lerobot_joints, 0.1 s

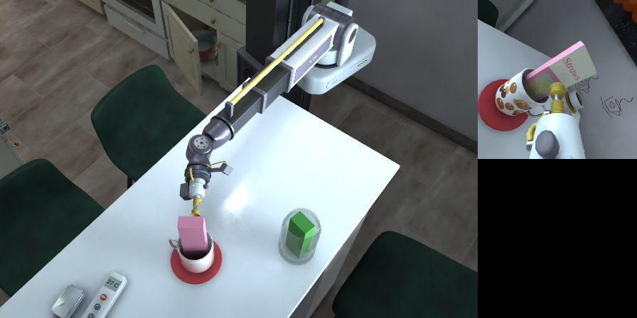R joints 75 96 114 128 78 -36 33, 381 -819 164, 77 -64 -5, -18 -29 94, 40. Torso joints 691. Camera 868 -1072 1217, -43 35 -83, 63 77 0
{"j1.pos": 75.2, "j2.pos": 95.7, "j3.pos": 114.2, "j4.pos": 127.7, "j5.pos": 77.5, "j6.pos": -36.2, "j7.pos": 33.3, "grip.pos": 100, "t1.pos": 691.2}

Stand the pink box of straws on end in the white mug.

{"j1.pos": 76.4, "j2.pos": 99.6, "j3.pos": 108.0, "j4.pos": 121.4, "j5.pos": 61.1, "j6.pos": -41.7, "j7.pos": 48.2, "grip.pos": 100, "t1.pos": 691.2}
